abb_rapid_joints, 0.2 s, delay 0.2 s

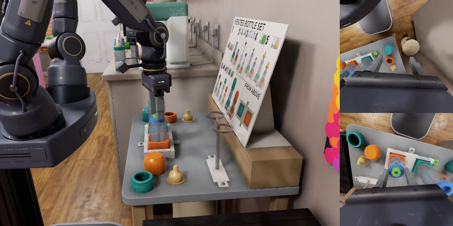R joints -26 33 -6 113 -22 43 17, 398 -87 133, 0 0 -100, -36 93 0, 46. L joints 40 1 45 122 -23 61 -4, 326 243 232, 0 0 -100, 34 94 0, 75. Torso joints 537. Base. Camera 440 -873 432, 0 93 -36, 100 -1 -3
T_ROB_R: MoveAbsJ [-26.3,33.2,-6.5,112.7,-22.4,43.4,17.1], vmax, fine, tool0;
T_ROB_R: g_MoveTo 46.1;
T_ROB_L: MoveAbsJ [40.3,0.6,44.6,122.0,-23.4,61.4,-3.8], vmax, fine, tool0;
T_ROB_L: g_MoveTo 75.1;
Set_torso [537.3];
Set_base [0.0,0.0,0.0];

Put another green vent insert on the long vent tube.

T_ROB_R: MoveAbsJ [-26.0,29.3,-6.1,113.0,-21.9,46.8,15.5], vmax, fine, tool0;
T_ROB_L: MoveAbsJ [38.1,4.6,45.8,124.5,-27.7,57.3,-1.5], vmax, fine, tool0;
T_ROB_L: g_MoveTo 39.1;
